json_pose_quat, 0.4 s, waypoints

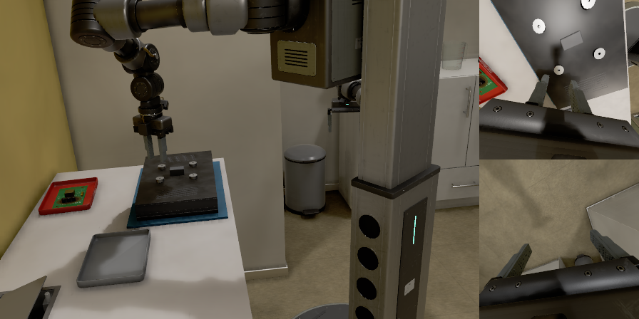R 425 -503 25, 0 0 -100, 74 68 0, 110. L 471 327 147, 0 0 -100, -95 -32 0, 38. Base. Camera -702 972 645, 72 -59 -37, -65 -76 -6
{"right": {"position": [0.425, -0.503, 0.025], "rotation": [0.000, -0.402, -0.915, 0.000], "gripper": 0.110}, "left": {"position": [0.471, 0.327, 0.147], "rotation": [0.000, 0.812, -0.584, 0.003], "gripper": 0.038}, "base": [0.000, 0.000, 0.000]}

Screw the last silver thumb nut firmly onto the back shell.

{"left": {"position": [0.471, 0.327, 0.178], "rotation": [0.001, 0.812, -0.584, 0.000]}}
